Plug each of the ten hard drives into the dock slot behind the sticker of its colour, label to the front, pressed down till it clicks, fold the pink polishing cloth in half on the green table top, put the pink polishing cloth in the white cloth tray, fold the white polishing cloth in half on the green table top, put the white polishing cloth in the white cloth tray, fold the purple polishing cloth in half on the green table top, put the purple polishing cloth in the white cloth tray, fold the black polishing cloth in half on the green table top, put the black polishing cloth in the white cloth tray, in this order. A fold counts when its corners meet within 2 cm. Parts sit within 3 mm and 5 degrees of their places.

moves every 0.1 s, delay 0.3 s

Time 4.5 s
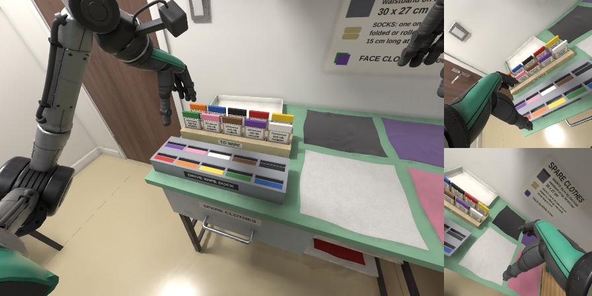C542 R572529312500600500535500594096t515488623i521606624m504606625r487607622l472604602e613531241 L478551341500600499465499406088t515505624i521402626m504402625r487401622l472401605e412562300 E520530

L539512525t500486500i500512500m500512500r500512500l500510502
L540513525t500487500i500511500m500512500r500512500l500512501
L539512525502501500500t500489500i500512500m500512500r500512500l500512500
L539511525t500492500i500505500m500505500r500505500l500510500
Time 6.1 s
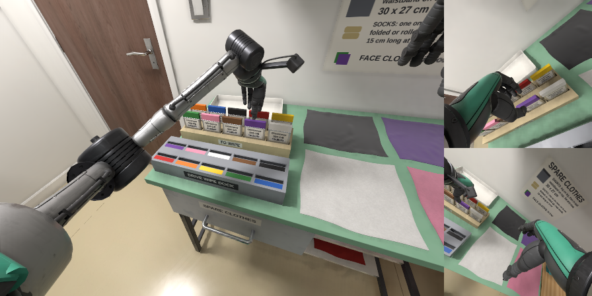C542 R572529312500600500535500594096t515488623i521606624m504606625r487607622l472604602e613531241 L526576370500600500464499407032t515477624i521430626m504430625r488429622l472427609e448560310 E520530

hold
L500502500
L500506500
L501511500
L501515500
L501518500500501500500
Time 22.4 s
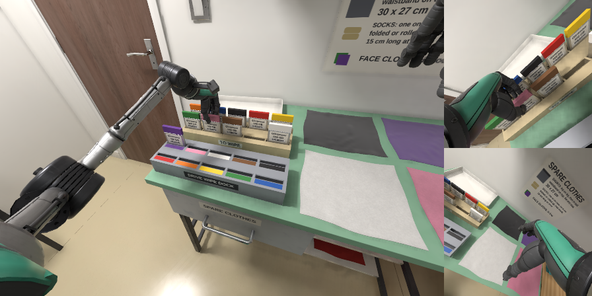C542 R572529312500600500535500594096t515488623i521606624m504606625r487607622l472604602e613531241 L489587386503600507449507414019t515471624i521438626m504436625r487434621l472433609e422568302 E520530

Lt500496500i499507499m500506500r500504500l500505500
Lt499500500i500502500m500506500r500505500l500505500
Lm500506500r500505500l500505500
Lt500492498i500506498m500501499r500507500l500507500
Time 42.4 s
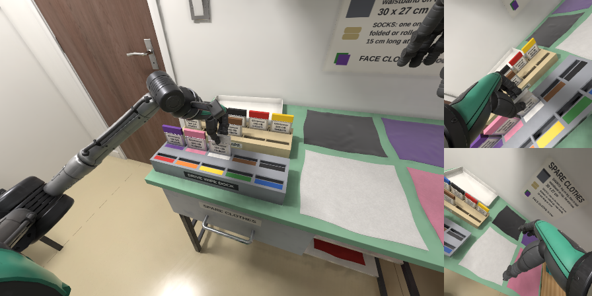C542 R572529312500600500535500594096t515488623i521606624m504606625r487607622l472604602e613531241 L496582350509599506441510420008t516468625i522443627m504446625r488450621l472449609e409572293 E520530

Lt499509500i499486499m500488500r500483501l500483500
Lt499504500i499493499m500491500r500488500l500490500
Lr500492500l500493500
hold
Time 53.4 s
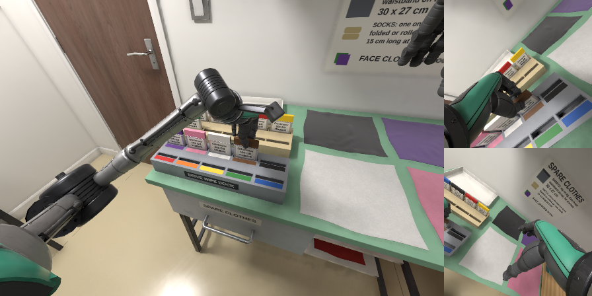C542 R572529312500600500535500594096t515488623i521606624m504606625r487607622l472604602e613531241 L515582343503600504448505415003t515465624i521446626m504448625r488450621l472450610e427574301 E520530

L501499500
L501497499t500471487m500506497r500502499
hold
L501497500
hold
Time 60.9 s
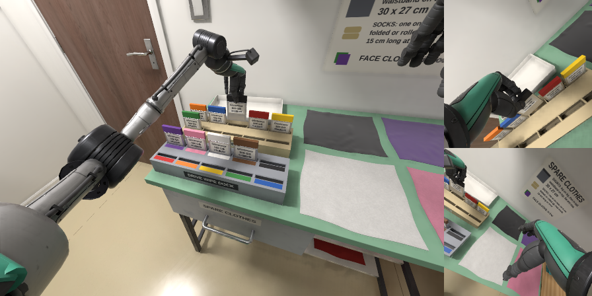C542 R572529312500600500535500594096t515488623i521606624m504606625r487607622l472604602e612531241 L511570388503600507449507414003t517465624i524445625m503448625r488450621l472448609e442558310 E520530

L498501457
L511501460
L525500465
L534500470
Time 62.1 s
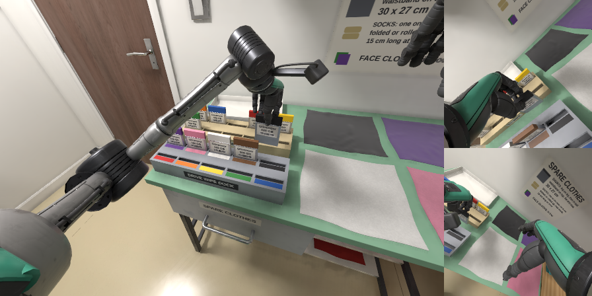C542 R572529312500600500535500594096t515488623i521606624m504606625r487607622l472604602e612531241 L534569345503600507450507414004t517466624i525447625m505448624r488450621l472448609e447566308 E520530

L494506484
L497507492
Li502516493r500502499
L500502500
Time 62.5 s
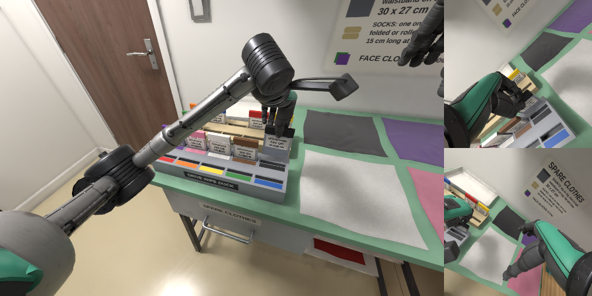C542 R572529312500600500535500594096t515488623i521606624m504606625r487607622l472604602e613531241 L534571336503600507450508414003t516465624i517445625m505448624r488451621l472448609e447568307 E520530

hold
hold
L500500499500501499500t500472487i502518492
L500500499499503499500
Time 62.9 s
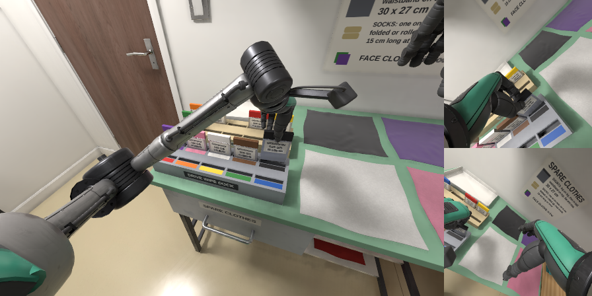C542 R572529312500600500535500594096t515488623i521606624m504606625r487607622l472604602e612531241 L534572336503600507449507414003t516464624i518445625m505448624r488452620l472448609e446569306 E520530

L499501500498505499500
L498502500497507498500
L498502500498506498500
L499501500499504499500
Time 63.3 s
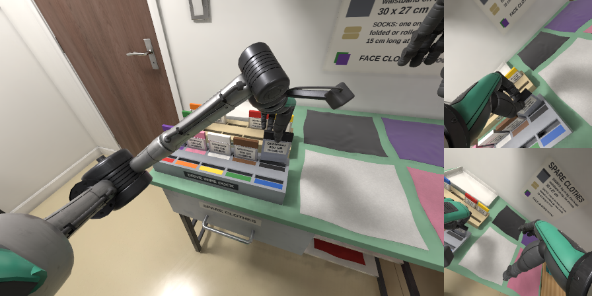C542 R572529312500600500535500594096t515488623i521606624m504606625r487607622l472604602e613531241 L534573336505600505445506417003t516464624i517445625m504448624r488452620l472448609e445570306 E520530

L500500499499502500500
hold
hold
L500499500t499472487i503519491m500506497r500501500
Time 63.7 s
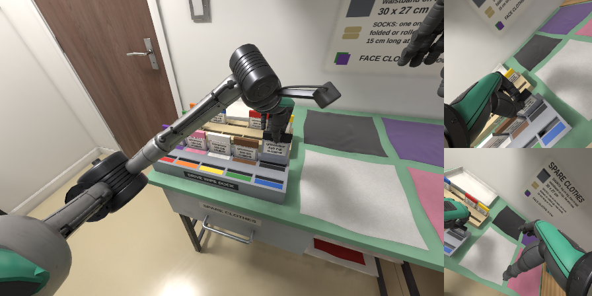C542 R572529312500600500535500594096t515488623i521606624m504606625r487607622l472604602e613531241 L533573335506600502441505419003t516464624i517445625m504448624r488452620l472448609e443571306 E520530

hold
L500499500500501500500
L500500500
L500501500500501500500
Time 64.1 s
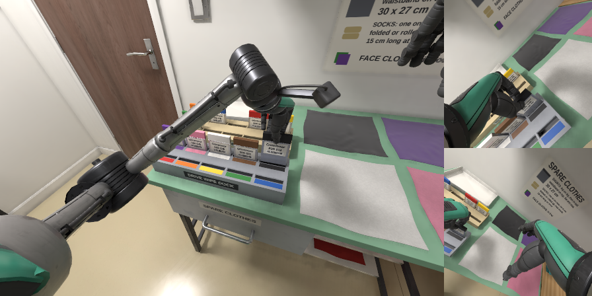C542 R572529312500600500535500594096t515488623i521606624m504606625r487607622l472604602e613531241 L533573335506600502441505419003t515464624i516445625m504448624r488451621l472448609e444571306 E520530

L500501500500501500500
L500503500500501500500
L500505500
L500507500
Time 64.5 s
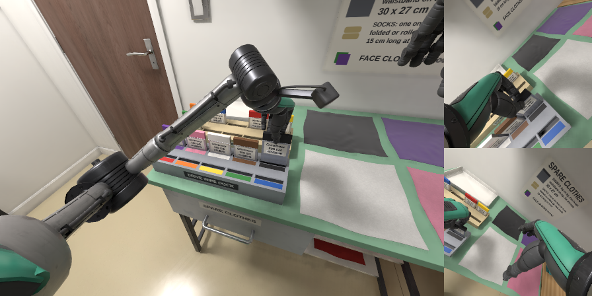C542 R572529312500600500535500594096t515488623i521606624m504606625r487607622l472604602e613531241 L534574335506600502440505420003t515464624i516445625m504448625r488451621l472448609e443571305 E520530

L500506500
Lt499472488i503520491m501506498
L500501499
hold
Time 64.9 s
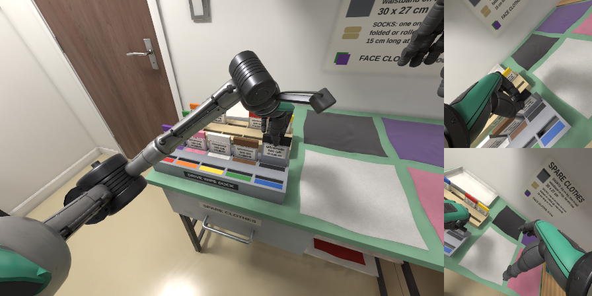C542 R572529312500600500535500594096t515488623i521606624m504606625r487607622l472604602e613531241 L534576336506600502439505421003t515464624i516445625m504448625r488451621l472448609e443572305 E520530

Li499518491
hold
L500501500
L500503500
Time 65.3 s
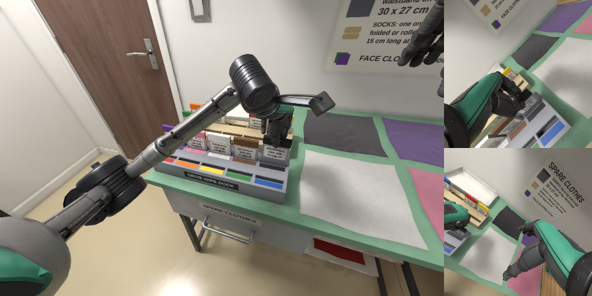C542 R572529312500600500535500594096t515488623i521606624m504606625r487607622l472604602e613531241 L534577336506600502440505420003t516465624i522445625m505448625r488451621l472448609e443572305 E520530

L500506500
L500508500
L500509500
L500509499t496472487i498518492
L501509499
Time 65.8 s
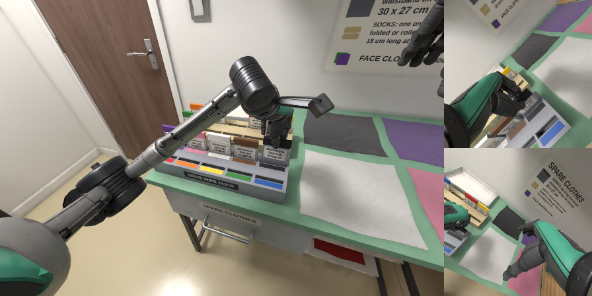C542 R572529312500600500535500594096t515488623i521606624m504606625r487607622l472604602e613531241 L534579336506600502440505420003t516465624i522445625m505448625r488451621l472448609e442573304 E520530

L501509499
L501508499t494471487i494515494m500504498
L501507499
Li494517493
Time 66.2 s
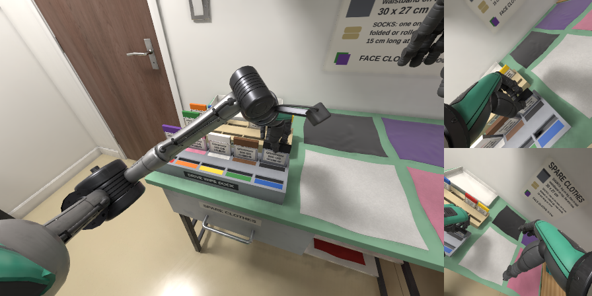C542 R572529312500600500535500594096t515488623i521606624m504606625r487607622l472604602e613531241 L534582336506600502440506420003t518465624i527445625m505449625r488452621l472448609e441575303 E520530

L500506500t496472487i497519491m500506497
hold
hold
L501503499
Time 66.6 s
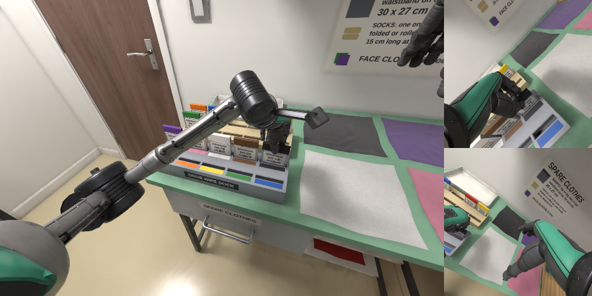C542 R572529312500600500535500594096t515488623i521606624m504606625r487607622l472604602e613531241 L534583336507600502440506420004t515464624i521444626m505447625r488451621l472448609e441575303 E520530

L502500499
L502498499
L501496499
hold
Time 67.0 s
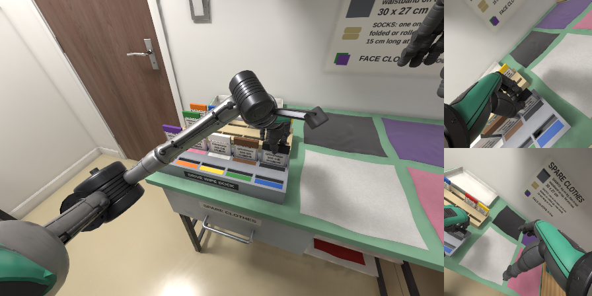C542 R572529312500600500535500594096t515488623i521606624m504606625r487607622l472604602e613531241 L533582336506600502440505420004t516465624i524444626m504448625r488451621l472448609e441575303 E520530

hold
L502497499
L502499499t497479492i496514494m500504498e498497501
Lt498492497i498505498m500501499r500501500
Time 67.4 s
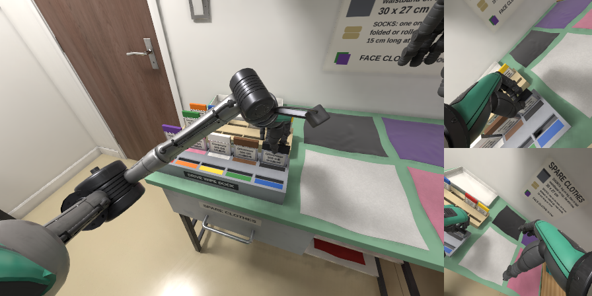C542 R572529312500600500535500594096t515488623i521606624m504606625r487607622l472604602e613531241 L533582336506600502440505420004t516465624i524444626m504448625r488451621l472448609e441575303 E520530

Lt500501500i501500500m500499500r500499500l500499500
Lt500501500i501499500m500499500r500498500l500498500
Lt500501500i501498500m500498500r500497500l500497500
Lt500501500i501498500m500497500r500497500l500497500
Lt500504500i501495500m500493500r500493500l500494500
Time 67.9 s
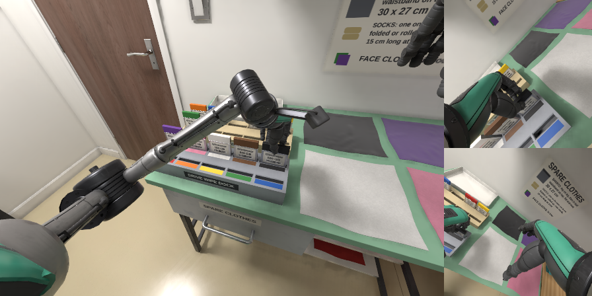C542 R572529312500600500535500594096t515488623i521606624m504606625r487607622l472604602e613531241 L534582336506600502440505420008t516467624i524443626m504447625r488450621l472448609e441574304 E520530

Lt500510500i499490500m500489500r500487500l500484500
Li498490500m500488500r500483500l500485500
Lt499505500i497493500m500491500
Lt499501500l500495500
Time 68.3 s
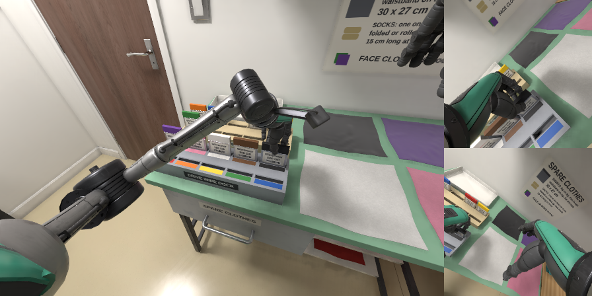C542 R572529312500600500535500594096t515488623i521606624m504606625r487607622l472604602e613531241 L534582336506600502439505421015t516470624i525439626m504441625r488445621l472442609e441574304 E520530

hold
Lt500499500
Li499500499
hold
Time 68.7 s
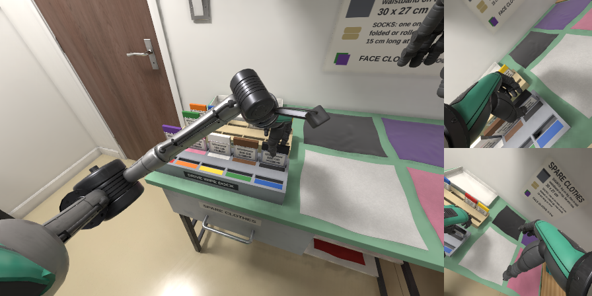C542 R572529312500600500535500594096t515488623i521606624m504606625r487607622l472604602e613531241 L534582336506600502439505421031t515476624i521430625m504430625r488430621l472427610e441574304 E520530

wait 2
L499494500
L499488500
L500479501500499500500
L500473505
L499475520501498500500
L498483537501497501500
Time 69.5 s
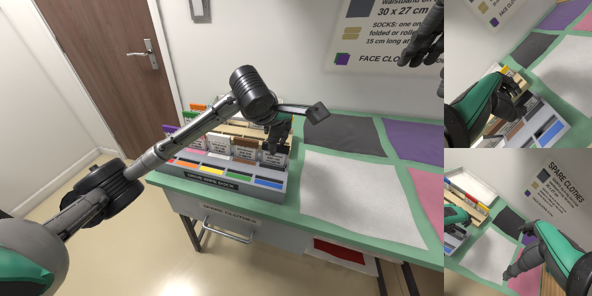C542 R572529312500600500535500594096t515488623i521606624m504606625r487607622l472604602e613531241 L534578336506600502440505420031t515476624i521430625m504430625r488430621l472427610e442572305 E520530

L497492547501497501500
L497497551501498500500
L496499552502497500500
L496499552502497500500
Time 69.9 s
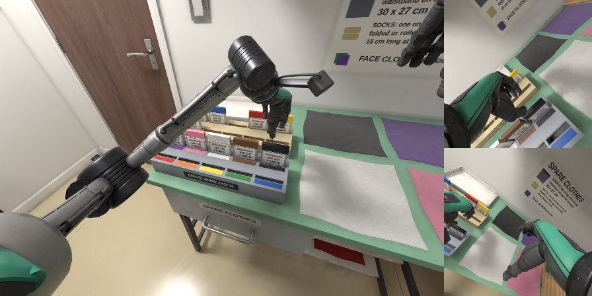C542 R572529312500600500535500594096t515488623i521606624m504606625r487607622l472604602e613531241 L533571346505600503442505419031t515476624i521430625m504430625r488430621l472427610e446566308 E520530

L497499552502497500500
L497501551502497500500
L497512544
L497525534502498501500
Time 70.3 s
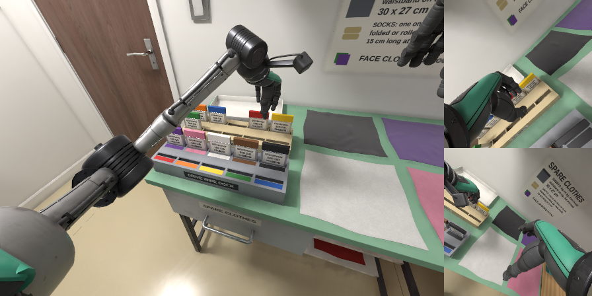C542 R572529312500600500535500594096t515488623i521606624m504606625r487607622l472604602e613531241 L532570370505600504445506416031t515476624i521430625m504430625r488430621l472427610e451561310 E520530

L498533520502497501500
L500532507
L500525501e494511497
L499516500502499500500e494507498
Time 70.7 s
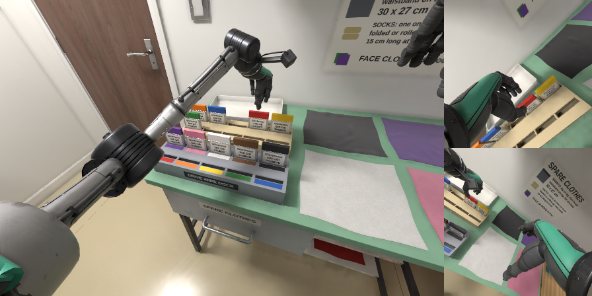C542 R572529312500600500535500594096t515488623i521606624m504606625r487607622l472604602e613531241 L532577384503600505447506415031t515476624i521430625m504430625r488430621l472427610e456559310 E520530

L499508500
hold
hold
Lt500497500i500501500m500503500r500502500l500502500
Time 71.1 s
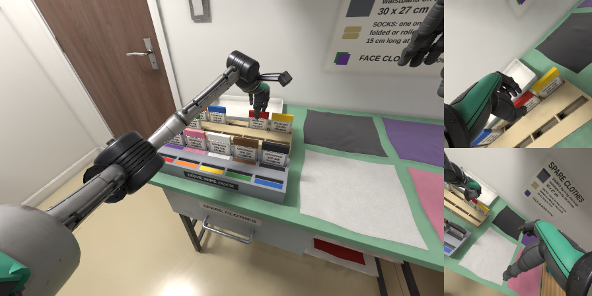C542 R572529312500600500535500594096t515488623i521606624m504606625r487607622l472604602e613531241 L532586385503600507449508414031t515476624i521430625m504430625r488430621l472427610e454562309 E520530

Lt500495500i500503500m500505500r500504501l500504500
Lt500495500m500505500l500505500
Lt500496500i500503500m500505500r500505500l500505500
Lt500496500i500503500m500505500r500506500l500506500
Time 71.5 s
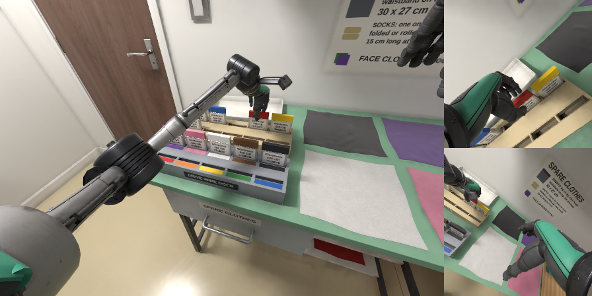C542 R572529312500600500535500594096t515488623i521606624m504606625r487607622l472604602e613531241 L532587385503600507449508414027t515474624i521431625m504433625r488431621l472429610e454562309 E520530

Lt500496500i500503500m500505500r500506500l500506500
Lt500496500i500503500m500505500r500505500l500506500
Lt500496500i500503500m500505500r500506500l500506500
Lt500496500i500503501m500505500r500506500l500506500
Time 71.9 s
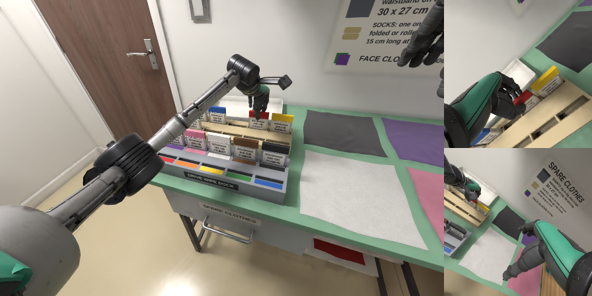C542 R572529312500600500535500594096t515488623i521606624m504606625r487607622l472604602e613531241 L532587385503600507449508414016t515468624i521435625m504439625r488438622l472437610e454563309 E520530

Lt500496500i500503501m500505500r500506500l500506499
Lt499500500i500505500m500501500r500505500l500505499
Li500507499m500500499
Li500506499r500501499
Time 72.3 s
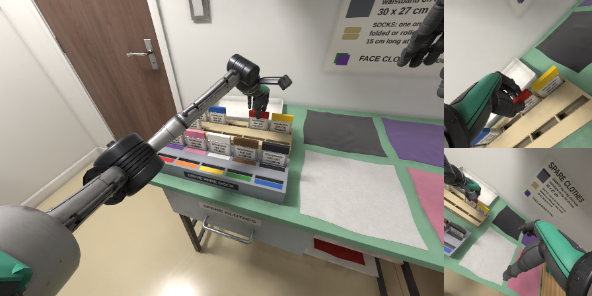C542 R572529312500600500535500594096t515488623i521606624m504606625r487607622l472604602e613531241 L532587385503600507449508414009t515465625i521438626m504444626r488445622l472443610e454562309 E520530

Lt500497500i500502500m500501500r500501499
Lt501485495i500504498m500504499r500502499
Lt503474490i499510496m500507497
Lt504468485i499516493m500509496r501504498
